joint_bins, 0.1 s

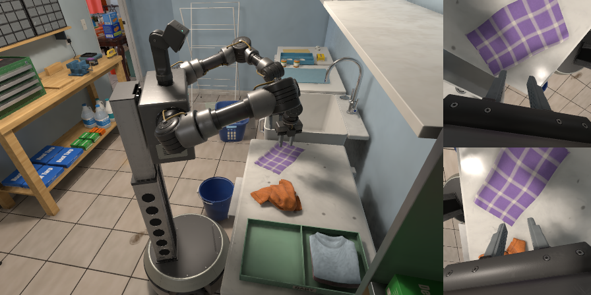R joints 111 9 -118 88 -60 22 82, 557 -71 995, -1 10 -99, 100 -1 -1, 38. L joints 108 13 -112 89 -66 18 77, 559 91 995, 1 -10 -99, -100 1 -1, 39. Torso joints 745. Base. Camera 142 -1031 1713, 9 81 -58, 99 -15 -4

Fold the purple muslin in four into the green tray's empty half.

126 124 123 121 134 131 114 89 124 127 131 130 128 123 143 90 128 128 128 128
